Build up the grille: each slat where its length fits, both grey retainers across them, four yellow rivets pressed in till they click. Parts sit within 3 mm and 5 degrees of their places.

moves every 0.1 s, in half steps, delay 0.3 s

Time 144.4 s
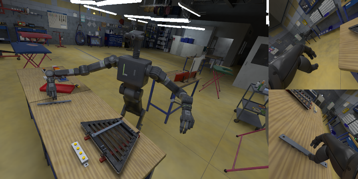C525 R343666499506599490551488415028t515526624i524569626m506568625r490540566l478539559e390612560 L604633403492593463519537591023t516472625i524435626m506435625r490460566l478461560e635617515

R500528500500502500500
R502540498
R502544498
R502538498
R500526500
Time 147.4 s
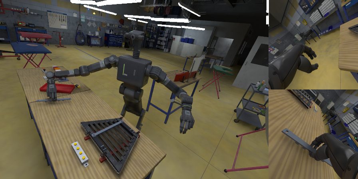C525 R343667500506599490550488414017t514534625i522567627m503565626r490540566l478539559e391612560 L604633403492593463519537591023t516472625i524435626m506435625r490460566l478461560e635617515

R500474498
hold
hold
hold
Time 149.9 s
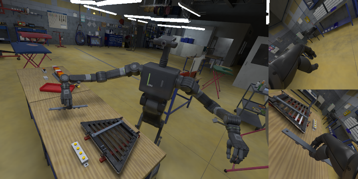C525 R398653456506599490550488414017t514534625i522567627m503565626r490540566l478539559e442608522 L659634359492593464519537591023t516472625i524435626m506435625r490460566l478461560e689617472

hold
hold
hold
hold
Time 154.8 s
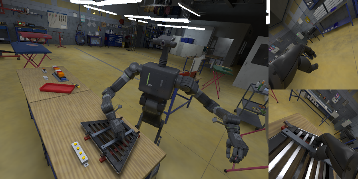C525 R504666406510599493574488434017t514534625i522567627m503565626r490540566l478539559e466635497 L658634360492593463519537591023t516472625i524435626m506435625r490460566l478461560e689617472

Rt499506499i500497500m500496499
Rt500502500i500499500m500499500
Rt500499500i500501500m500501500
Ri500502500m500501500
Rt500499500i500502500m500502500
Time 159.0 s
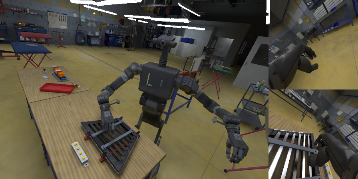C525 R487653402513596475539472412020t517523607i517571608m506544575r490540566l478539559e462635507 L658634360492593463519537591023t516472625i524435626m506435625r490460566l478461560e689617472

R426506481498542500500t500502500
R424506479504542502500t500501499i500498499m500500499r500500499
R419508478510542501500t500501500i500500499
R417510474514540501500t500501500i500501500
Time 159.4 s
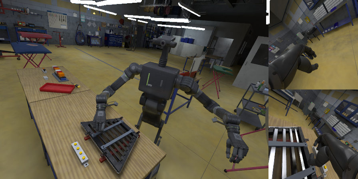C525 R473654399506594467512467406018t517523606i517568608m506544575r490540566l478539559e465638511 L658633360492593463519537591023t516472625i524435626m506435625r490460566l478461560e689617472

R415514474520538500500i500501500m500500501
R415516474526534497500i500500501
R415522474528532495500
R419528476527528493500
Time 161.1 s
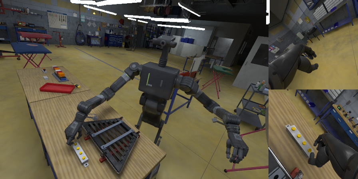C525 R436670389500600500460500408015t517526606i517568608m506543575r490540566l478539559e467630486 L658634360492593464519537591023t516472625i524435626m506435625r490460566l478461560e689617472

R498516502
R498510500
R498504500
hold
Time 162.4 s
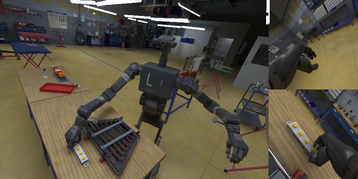C525 R436677388500600499460499408007t517531606i518561607m506543575r490540566l478539559e468631485 L658634360492593463519537591023t516472625i524435626m506435625r490460566l478461560e689617472

Rt501504498i501496498m500500497r500500497l501500497
Rt501505498i501495498
Rm500500497r500500497
Rt500505498i501494498m500500497r500500497l501500498
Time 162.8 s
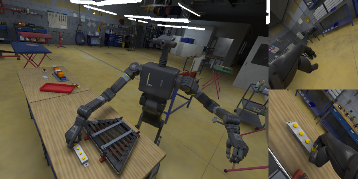C525 R436677388500600499460500408006t517531606i518560607m506543574r490540566l478539559e468631485 L658634360492593464519537591023t516472625i524435626m506435625r490460566l478461560e689617472

Rm500500497l501500498
Rm500500497r500500497l500500498
Rm500500497r500500497l500500498
R498500502
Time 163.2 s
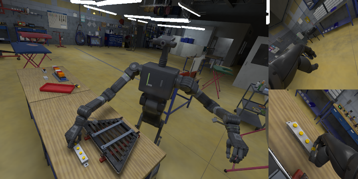C525 R436677388500600499460499408004t518533606i518560607m506544570r490540562l479539556e468631485 L658634360492593463519537591023t516472625i524435626m506435625r490460566l478461560e689617472

R498492502m500500497r500501498l500501498
R498480500
R498464500i501493497m500500497r500501498
R498454500
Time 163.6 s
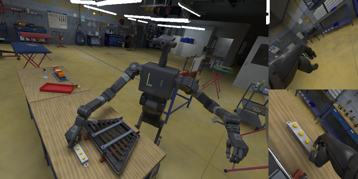C525 R436677389500600499460500408004t518533606i518560607m506544567r490540559l479539553e468631485 L658634360492593464519537591023t516472625i524435626m506435625r490460566l478461560e689617472

R498452502m500501498r499501499l500501499
R502452504498498502500
R515440513492492503500
R531430525486486505500r500502499
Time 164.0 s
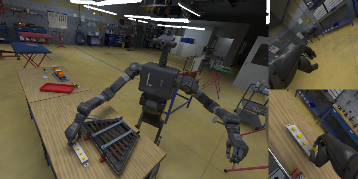C525 R436670388500600499460500408003t518533606i518560608m506544563r490541557l479540552e467630486 L658634360492593464519537591023t516472625i524435626m506435625r490460566l478461560e689617472

R548438541482476506500
R565460552482468504500
R574484557492464501500
R574502553504464498500
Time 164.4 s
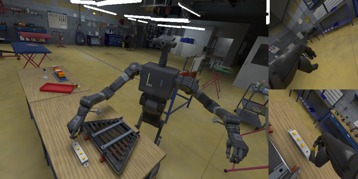C525 R440658391498600493466493406004t518533606i518560608m506545563r490542556l478541551e465631490 L658634360492593464519537591023t516472625i524435626m506435625r490460566l478461560e689617472

R563516544514468497500
R547526531518476496500
R528532517514486497500
R513534509508492497500
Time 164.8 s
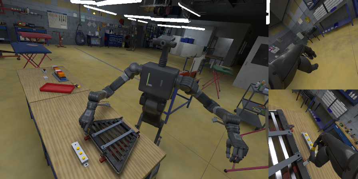C525 R456656403499600490491490401004t518533606i518560608m506545563r490543556l478541551e463635505 L658633360492593463519537591023t516472625i524435626m506435625r490460566l478461560e689617472

R504524504
hold
R498500500500500500500
hold
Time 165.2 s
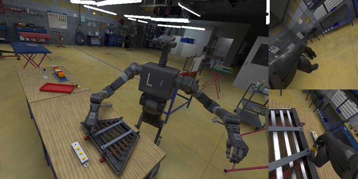C525 R460661405501600497498497400004t518533606i518560608m506545563r490543556l478541551e463635505 L658634360492593463519537591023t516472625i524435626m506435625r490460566l478461560e689617472

hold
R498504498
R498510496
R498512496502500500500
R498512498
R498510500
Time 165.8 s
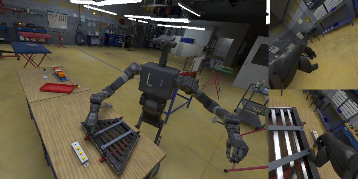C525 R460662405501600497498497400004t518533606i518560608m506545563r490543556l478541551e463635505 L658633360492593463519537591023t516472625i524435626m506435625r490460566l478461560e689617472

R498514500
R498516500
R498518500
R498516500
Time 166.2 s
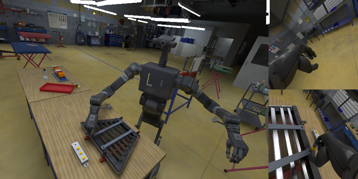C525 R460665405501600498498498400004t518533606i518560608m506545563r490543556l478541551e464636505 L658634360492593463519537591023t516472625i524435626m506435625r490460566l478461560e689617472

R498514500
R498510500
hold
Rt499504499
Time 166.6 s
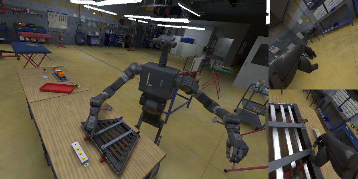C525 R460668405501600498498498400004t518533606i518560608m506545563r490543556l478541551e465637505 L658633360492593463519537591023t516472625i524435626m506435625r490460566l478461560e689617472

hold
Ri501493496
Rt501502499i501496498
Rt501500499i501500500
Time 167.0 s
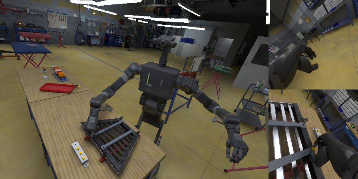C525 R460669405501600498498498400004t517533606i518559608m506545563r490543556l478541551e465637506 L658633360492593463519537591023t516472625i524435626m506435625r490460566l478461560e689617472

Rt501499499i500501500
Rt500498500i499502500
Rt500498500i499502500
Rt500497501i500503500
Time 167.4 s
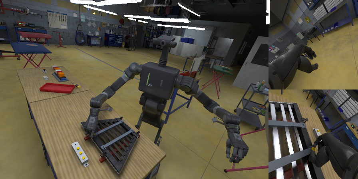C525 R460669405501600498498498400005t518532606i519560608m506545563r490543556l478541551e465637506 L658633360492593463519537591023t516472625i524435626m506435625r490460566l478461560e689617472

Rt499495500i499506500m500499504r500499504l500500502
Rt499494500m500498507l500499503
Rt499498500m500499509r500498507l501498506
Rt500501500
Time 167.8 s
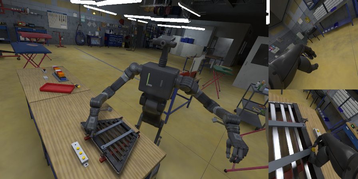C525 R460669405501600498498498400011t518528607i518564608m506544563r490543557l478541551e465637506 L658634360492593463519537591023t516472625i524435626m506435625r490460566l478461560e689617472

R498490500m500501504r500501503l500500503
R498474500m500501503r500500502l500500502
R494452497496504500500m500500502r500500502l500500502
R487430487492508501500
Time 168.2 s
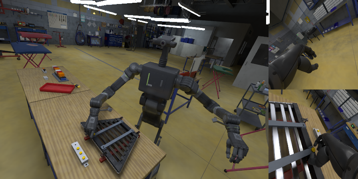C525 R460669405501600498498498400014t517526607i517567608m506543572r490541563l479539557e465637505 L658634360492593463519537591023t516472625i524435626m506435625r490460566l478461560e689617472

R475426470486516501500
R461444450482524502500r500499501
R449472433486532501500
R442496423500538500500
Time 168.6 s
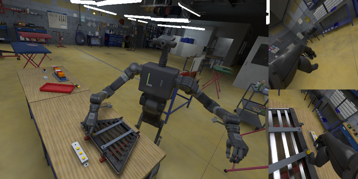C525 R458658403500600494494494400014t517527607i517567608m506543574r490541565l478539559e464635504 L658633360492593463519537591023t516472625i524435626m506435625r490460566l478461560e689617472

R444520425512536497500
R451544433518530496500
R465560451518522496500
R479566474512514497500
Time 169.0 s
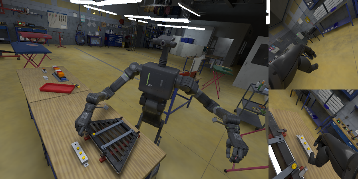C525 R449654390498599490473489404014t517527607i517567608m506543574r490540566l478539559e465633494 L658633360492593463519537591023t516472625i524435626m506435625r490460566l478461560e689617472

R491558493
R496544500
R500524502
hold
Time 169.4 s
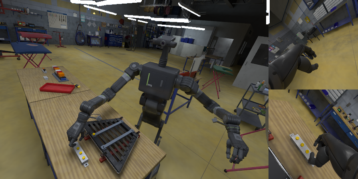C525 R443665382500600500460500408014t517527607i517567608m506543574r490540566l478539559e469628480 L658634360492593464519537591023t516472625i524435626m506435625r490460566l478461560e689617472

R498502500500500500500
R498500500
hold
R498500502
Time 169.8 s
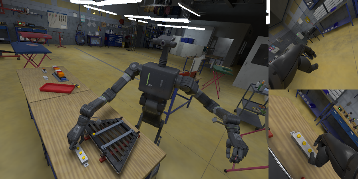C525 R443670382500600500460500408014t517527607i517567608m506543574r490540566l478539559e471629480 L658634360492593463519537591023t516472625i524435626m506435625r490460566l478461560e689617472

R498512502
R498524500
R498530500
R498526500
R498522502
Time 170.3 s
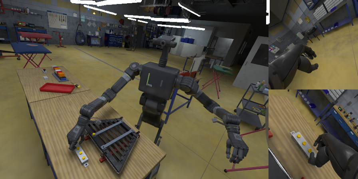C525 R443670382500600500460500408014t517527607i517567608m506543574r490540566l478539559e471629480 L658634360492593464519537591023t516472625i524435626m506435625r490460566l478461560e689617472

R500516502
R500508502
hold
hold
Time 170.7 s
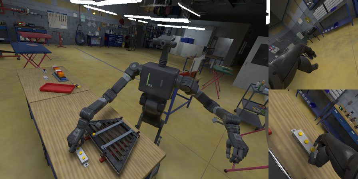C525 R443676381500600500460500408014t517527607i517567608m506543574r490540566l478539559e472630479 L658634360492593464519537591023t516472625i524435626m506435625r490460566l478461560e689617472

R498502500t500505500i500495500
hold
hold
Ri501496501
R498502502i500496501
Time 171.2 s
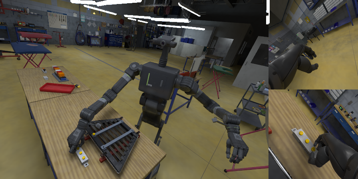C525 R443677381500600500460500408010t517529607i518565607m506543574r490540566l478539559e472630479 L658634360492593463519537591023t516472625i524435626m506435625r490460566l478461560e689617472

Rt500502500i500495500
Rt501499499i500499499
Rt501502498i501498498m500500498r500500498l501500499
Rt501505497i501496497m500500497r500500497l501500497
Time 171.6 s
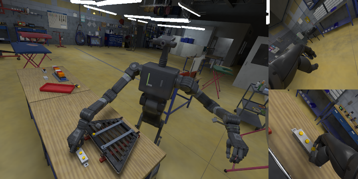C525 R443677381500600500460500408006t517531607i518561608m506543574r490540566l478539559e472630479 L658634360492593463519537591023t516472625i524435626m506435625r490460566l478461560e689617472

Rm500500497r500500497
Rt500505499i500495499m500500497r500500497
Rm500500497r500500497l500500498
Ri501494499m500500497r500500497l500500498
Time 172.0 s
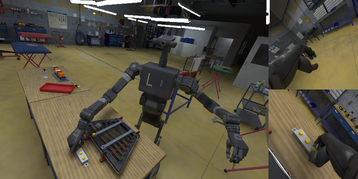C525 R443677381500600500460500408004t518532606i519560607m506543572r490540564l479540558e472630479 L658634360492593464519537591023t516472625i524435626m506435625r490460566l478461560e689617472

Rt501506498i501494498m500500497r500500497l500501498
Rm500500497r500501497l501501498
R498500502
R498492502m500500497r500501498l500501498
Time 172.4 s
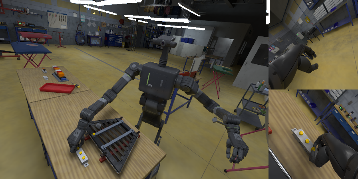C525 R443677381500600500460500408004t517533606i518560607m506543569r490540561l479540555e472630479 L658634360492593463519537591023t516472625i524435626m506435625r490460566l478461560e689617472

R498480500
R498464500
R498454500m500501499r499501499l500501499
R500454502
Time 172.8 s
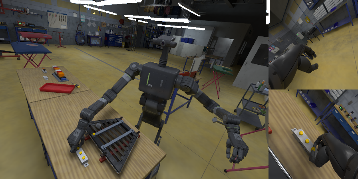C525 R443677382500600500460500408004t518533606i518560608m506543565r490541558l479541553e472630480 L658634360492593464519537591023t516472625i524435626m506435625r490460566l478461560e689617472

R503452506498498502500
R516442521492490503500m500501499r500501499
R530434537486482505500
R546444556479476506500
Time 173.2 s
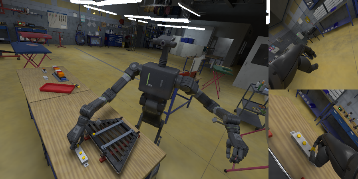C525 R443669382500600500460500408004t518533606i518560608m506544563r490542557l478542551e471629480 L658634360492593464519537591023t516472625i524435626m506435625r490460566l478461560e689617472

R553460567475470507500
R559480572474466505500
R562488574476464502500
R564496576478464500500
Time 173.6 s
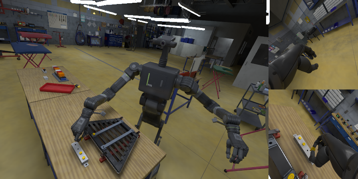C525 R448658387497600491469490405005t518533606i518560608m506545562r490542556l478542551e468633489 L658634360492593464519537591023t516472625i524435626m506435625r490460566l478461560e689617472

R566500578480462500500
R568502580486458497500
R570502581490458497500
R570500581498458496500
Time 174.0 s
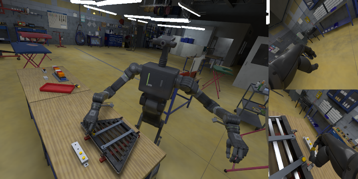C525 R461654401498596474493474404005t518533606i518560608m506545562r490542556l478542551e466639511 L658633360492593463519537591023t516472625i524435626m506435625r490460566l478461560e689617472

R572500581504456500500
R572500577510458501500
R570502575514458503500
R567502570519460506500
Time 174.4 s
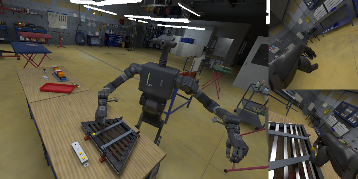C525 R475654417506594467519467408005t518533606i518560608m506545562r490542556l478542551e463636530 L658633360492593463519537591023t516472625i524435626m506435625r490460566l478461560e689617472

R565502566521462510500
R560502562523466512500
R556506557521468512500
R547516550519472512500
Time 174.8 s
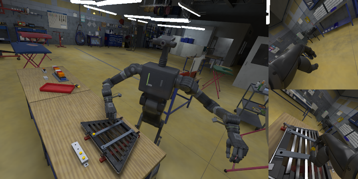C525 R490654432511597478545475414004t518533606i518560608m506545562r490542556l478542551e457629537 L658633360492593463519537591023t516472625i524435626m506435625r490460566l478461560e689617472

R538524538515478511500
R524530524511486507500
R511530511
R500522502
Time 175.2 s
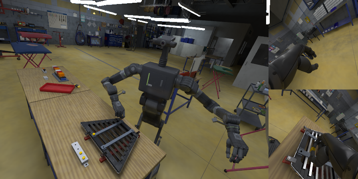C525 R501656445506600494564491424004t518533606i518560608m506545562r490542556l478542551e455626535 L658633360492593463519537591023t516472625i524435626m506435625r490460566l478461560e689617472

R498510500500500500500
hold
hold
hold
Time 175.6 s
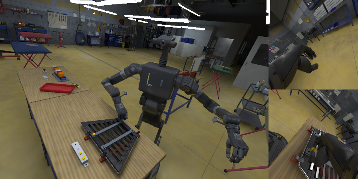C525 R505662448503600499569497428004t518533606i518560608m506545562r490542556l478542551e456628535 L658633360492593463519537591023t516472625i524435626m506435625r490460566l478461560e689617472

hold
hold
R496500496
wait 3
R498504498
